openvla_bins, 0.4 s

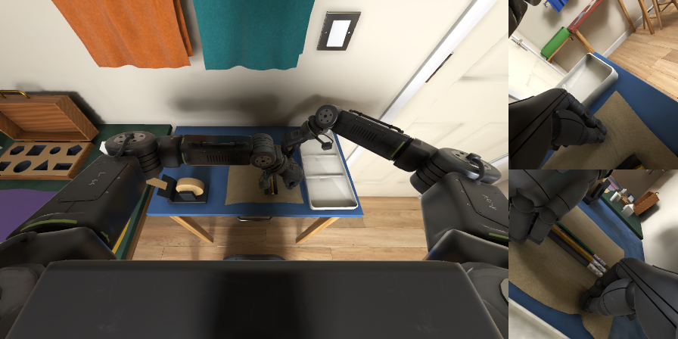R 130 -57 652, 0 53 85, -100 -2 2, 0, tips 13 36 105, 21 38 104, 6 38 105, -8 34 53, -18 33 48. L 121 56 581, 3 53 85, -100 -1 4, 0, tips 13 -36 106, 20 -39 105, 6 -38 106, -8 -34 54, -18 -33 49. Base. Head 0 58. Camera 1337, 0 -53 -85

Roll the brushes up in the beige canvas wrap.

125 128 128 128 128 128 0 128 128 128 128 128 128 128 128 128 128 128 126 128 128 126 126 128 128 128 128 128 0 128 125 127 128 129 127 128 129 127 128 128 126 129 128 126 128 128 128 128 128
